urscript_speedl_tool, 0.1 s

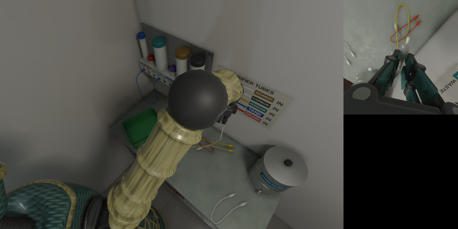R 222 811 514, -4 100 2, 33 0 94, 13. Base. Camera 1174, -6 82 57, 100 7 0

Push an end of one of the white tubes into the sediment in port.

speedl(in_tool([0.042, 0.023, -0.177, 0.01, 0.00, 0.66]), a=5)
rq_move(254)
set_base([0.000, 0.000, 0.00])
